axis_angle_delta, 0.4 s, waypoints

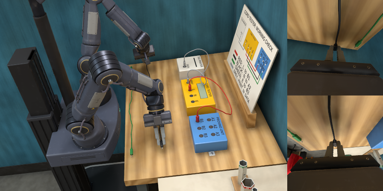R 371 -255 48, 3 -55 -84, 100 2 2, 11. L 331 375 56, 0 52 -85, -100 -8 -5, 11. Camera 397 -1169 1003, -6 79 -61, 99 -3 -13

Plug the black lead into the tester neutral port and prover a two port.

right position: -4.0 0.3 2.3; rotation: 0.64 -0.52 -0.57 9.4; gripper: 0.0
left position: -3.1 -2.5 2.6; rotation: -0.65 -0.68 0.32 18.1; gripper: 0.0
